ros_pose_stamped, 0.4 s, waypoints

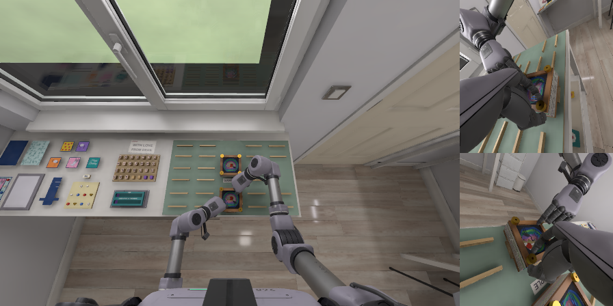R 338 -55 76, -2 3 -100, -61 79 4, 13, tips 14 27 124, 22 66 126, 5 44 65, -12 42 59, -27 39 53. L 236 51 75, 2 -3 -100, -56 83 -4, 16, tips 15 -25 124, 22 -68 126, 5 -43 74, -11 -40 66, -27 -37 60. Base. Head 0 69. Camera 216 0 924, 36 0 -93, 0 -100 0
right_pose: {position: {x: 0.3378, y: -0.0547, z: 0.0761}, orientation: {x: 0.321, y: -0.947, z: -0.019, w: 0.004}}
right_gripper: {position: 0.0131}
right_thumb: {thumb_x: 0.0138, thumb_y: 0.0270, thumb_z: 0.1236}
right_index: {index_x: 0.0221, index_y: 0.0660, index_z: 0.1257}
right_middle: {middle_x: 0.0050, middle_y: 0.0441, middle_z: 0.0654}
right_ring: {ring_x: -0.0116, ring_y: 0.0419, ring_z: 0.0586}
right_little: {little_x: -0.0275, little_y: 0.0392, little_z: 0.0534}
left_pose: {position: {x: 0.2360, y: 0.0511, z: 0.0751}, orientation: {x: -0.292, y: 0.956, z: -0.019, w: 0.005}}
left_gripper: {position: 0.0157}
left_thumb: {thumb_x: 0.0150, thumb_y: -0.0249, thumb_z: 0.1243}
left_index: {index_x: 0.0223, index_y: -0.0679, index_z: 0.1257}
left_middle: {middle_x: 0.0050, middle_y: -0.0432, middle_z: 0.0742}
left_ring: {ring_x: -0.0113, ring_y: -0.0400, ring_z: 0.0658}
left_little: {little_x: -0.0270, little_y: -0.0374, little_z: 0.0596}
base: {forward: 0.0000, left: 0.0000, turn_left: 0.000}
head: {pan: 0.002, tilt: 1.198}

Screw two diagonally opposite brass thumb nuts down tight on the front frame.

right_pose: {position: {x: 0.3374, y: -0.0533, z: 0.0762}, orientation: {x: 0.398, y: -0.917, z: -0.021, w: 0.009}}
right_gripper: {position: 0.0146}
right_thumb: {thumb_x: 0.0150, thumb_y: 0.0258, thumb_z: 0.1246}
right_index: {index_x: 0.0222, index_y: 0.0673, index_z: 0.1255}
right_middle: {middle_x: 0.0050, middle_y: 0.0438, middle_z: 0.0724}
right_ring: {ring_x: -0.0115, ring_y: 0.0400, ring_z: 0.0650}
right_little: {little_x: -0.0274, little_y: 0.0379, little_z: 0.0580}
left_pose: {position: {x: 0.2361, y: 0.0498, z: 0.0758}, orientation: {x: -0.363, y: 0.932, z: -0.021, w: 0.010}}
left_thumb: {thumb_x: 0.0144, thumb_y: -0.0242, thumb_z: 0.1247}
left_index: {index_x: 0.0224, index_y: -0.0684, index_z: 0.1259}
left_middle: {middle_x: 0.0050, middle_y: -0.0433, middle_z: 0.0741}
left_ring: {ring_x: -0.0115, ring_y: -0.0402, ring_z: 0.0652}
left_little: {little_x: -0.0273, little_y: -0.0373, little_z: 0.0590}
base: {forward: 0.0000, left: 0.0002, turn_left: 0.000}
head: {pan: -0.001, tilt: 1.198}
